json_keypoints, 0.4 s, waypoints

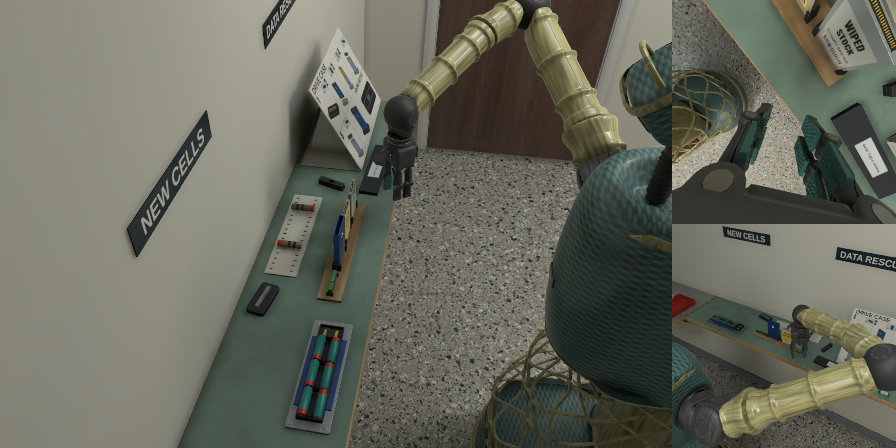R 580 -278 941, 0 1 -100, 56 -83 -1, 42. Base. Camera 512 1038 1981, 13 -73 -67, -99 -16 -2
{"arm": {"points": [580.3, -279.2, 1061.4, 562.7, -251.9, 941.8, 596.9, -303.1, 941.0]}, "base": [0.0, 0.0, 0.000]}

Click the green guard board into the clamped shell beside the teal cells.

{"arm": {"points": [585.6, -428.2, 1061.5, 573.5, -398.9, 941.7, 595.9, -456.3, 941.2]}}
